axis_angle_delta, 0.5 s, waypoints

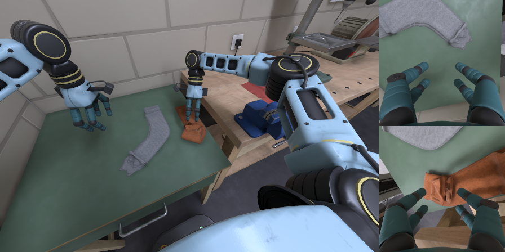R 501 -219 220, -36 22 -91, 78 -47 -42, 56, tips 19 -36 131, 19 36 131, -19 36 131, -19 -36 131. L 512 114 322, 0 1 -100, -95 33 0, 49, tips 18 32 131, 19 -32 131, -19 -33 131, -19 33 131. Base. Head -24 49. Camera 125 -33 628, 60 -27 -75, -41 -91 0

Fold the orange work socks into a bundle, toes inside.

right position: 11.9 -0.9 0.9; rotation: -0.17 -0.61 0.77 36.3; gripper: 5.7; thumb: 0.0 0.0 0.0; index: 0.0 0.0 0.0; middle: 0.0 0.0 0.0; ring: 0.0 0.0 0.0
left position: 0.0 0.0 0.0; rotation: -0.88 0.47 -0.01 0.1; gripper: 4.9; thumb: 0.0 0.1 0.0; index: 0.0 0.0 0.0; middle: 0.0 0.0 0.0; ring: 0.0 0.0 0.0
base: 0.0 0.0 0.0
